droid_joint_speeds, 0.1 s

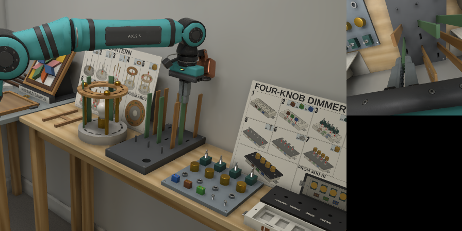R joints 38 24 65 0 91 -28, 720 -507 196, 0 0 -100, 17 98 0, 5. Camera -409 -1043 619, 83 42 -36, 47 -88 7

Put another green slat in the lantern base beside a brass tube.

[0.00, 0.09, -0.54, 0.00, 0.46, 0.04, 1.00]
